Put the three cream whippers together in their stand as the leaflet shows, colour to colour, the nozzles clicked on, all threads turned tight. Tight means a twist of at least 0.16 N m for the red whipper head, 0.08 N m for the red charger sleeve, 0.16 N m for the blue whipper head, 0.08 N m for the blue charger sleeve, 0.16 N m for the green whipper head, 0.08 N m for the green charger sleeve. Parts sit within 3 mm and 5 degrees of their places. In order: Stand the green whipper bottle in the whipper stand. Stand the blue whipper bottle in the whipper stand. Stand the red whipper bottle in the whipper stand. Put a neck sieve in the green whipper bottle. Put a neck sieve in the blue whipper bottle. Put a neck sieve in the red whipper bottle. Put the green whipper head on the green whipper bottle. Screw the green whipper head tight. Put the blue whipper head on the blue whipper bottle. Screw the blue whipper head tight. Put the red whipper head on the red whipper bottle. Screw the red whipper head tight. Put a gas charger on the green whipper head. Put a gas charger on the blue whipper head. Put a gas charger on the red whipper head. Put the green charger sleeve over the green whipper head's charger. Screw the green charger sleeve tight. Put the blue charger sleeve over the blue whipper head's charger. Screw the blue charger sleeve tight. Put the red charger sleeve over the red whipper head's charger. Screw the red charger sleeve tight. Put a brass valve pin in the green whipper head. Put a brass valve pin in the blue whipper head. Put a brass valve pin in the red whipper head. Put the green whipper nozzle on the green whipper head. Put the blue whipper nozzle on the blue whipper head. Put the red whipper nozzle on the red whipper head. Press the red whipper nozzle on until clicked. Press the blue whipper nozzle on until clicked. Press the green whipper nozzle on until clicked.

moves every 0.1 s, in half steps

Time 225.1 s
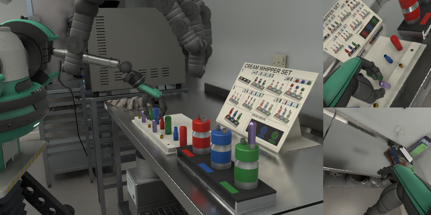C514 R492505326500600500599500486096t515488623i521606624m504606625r487607622l472604602e413512293 L488585548500600499400500510027t515474625i524433626m506432625r490459566l478461559e383513547

L500542500
L497528501
hold
hold
hold
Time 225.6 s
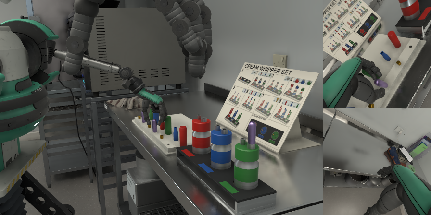C514 R492506326500600500599500486096t515488623i521606624m504606625r487607622l472604602e412511293 L488589548500600499400500510027t515474625i524433626m506432625r490459566l478461559e385514548

Lt500493500i500506500m500505500
L502500501500502500500
Li500506500m500505500
L501500498500500500500t500494500i500506500m500505500
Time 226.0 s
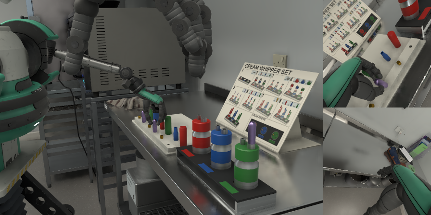C514 R492505326500600500599500486096t515488623i521606624m504606625r487607622l472604602e412511293 L488589548500600499401500511015t515468625i524439626m506437625r490459566l478461559e385514548

Lt500495500i500506500m500505500
Lt500499500i500506500m500505500
Lt501494498i499503499m500502499
L499496502t501487496i498504498m499504498r500500498l501500498
